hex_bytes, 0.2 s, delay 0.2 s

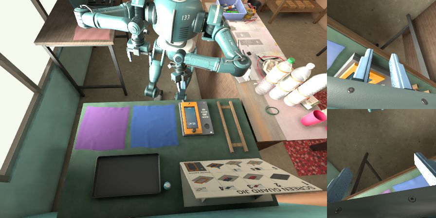R -110 620 666, 0 100 0, 97 0 -24, 110. L 146 741 567, 19 94 -29, 86 -1 50, 30. Base. Camera 798, 3 87 49, 100 -4 0

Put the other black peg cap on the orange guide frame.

8008008008008008000007C37C584385D6D786BBA2800800800
